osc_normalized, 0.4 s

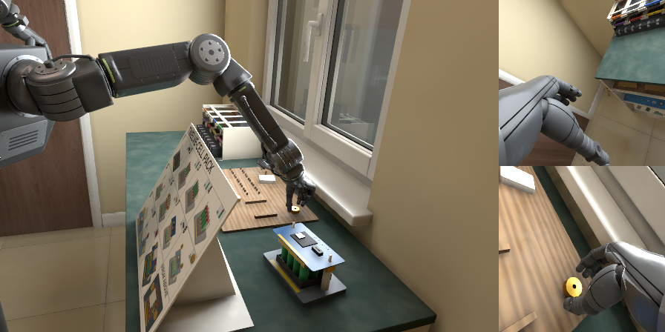R 401 -655 34, 0 0 -100, 90 -44 0, 40, tips 13 13 105, 20 66 105, 5 65 105, -8 33 55, -18 33 50. L 446 228 348, 0 0 -100, -100 0 0, 81, tips 13 10 103, 18 -89 104, 3 -90 105, -11 -90 102, -24 -88 86. Base. Camera -478 -746 500, 90 24 -38, 28 -96 6

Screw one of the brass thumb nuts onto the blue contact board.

[0.002, -0.001, -0.032, 0.000, 0.000, 0.000, 0.01, 0.000, 0.000, 0.000, 0.000, 0.000, 0.000, 0.000, 0.000, 0.000, 0.000, 0.000, 0.000, 0.000, 0.000, 0.000, 0.000, 0.000, 0.000, 0.000, 0.000, 0.000, -1.00, 0.000, 0.000, 0.000, 0.000, 0.000, 0.000, 0.000, 0.000, 0.000, 0.000, 0.000, 0.000, 0.000, 0.000, 0.000, 0.000, 0.000, 0.000]
